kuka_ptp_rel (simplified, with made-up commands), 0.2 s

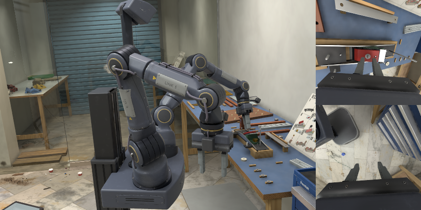R joints 49 -9 22 108 -16 71 -93, 300 -398 1088, 1 -1 -100, 94 -34 1, 55. L joints 21 33 -12 78 15 66 -24, 504 385 962, 11 -41 -91, 22 -88 42, 23. Torso joints 532. Base. Camera 286 -1227 1499, -16 96 -24, 99 15 -6

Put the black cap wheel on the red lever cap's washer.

L: PTP_REL {A1 -2.85, A2 -5.26, A3 -1.21, A4 9.25, A5 -2.80, A6 -4.69, A7 1.61}
L: GRIP(43.8)
